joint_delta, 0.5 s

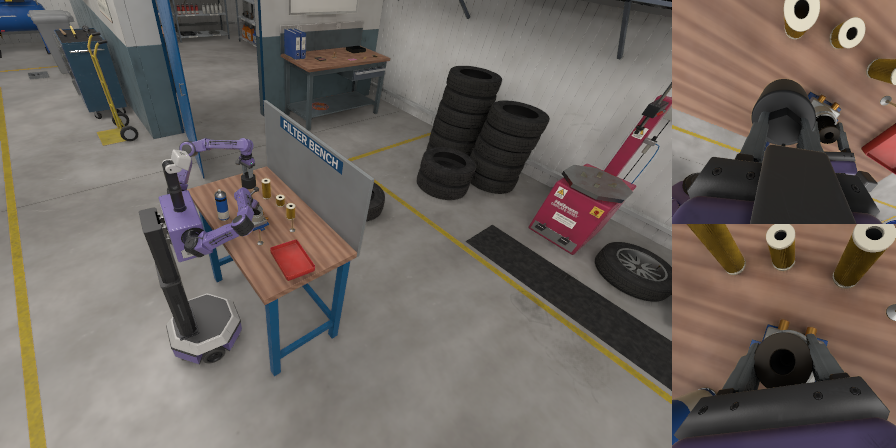R joints 126 27 71 113 73 65 38, 492 30 1126, 47 30 -83, 55 -83 0, 61. L joints 158 20 33 78 9 -113 88, 506 195 1280, -1 0 -100, 42 -91 0, 41. Torso joints 790. Base. Camera -14 -1639 2517, 43 62 -66, 86 -50 9

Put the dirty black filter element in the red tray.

R567504559437593587388490 L509504500513492510500490 T501 B500500500
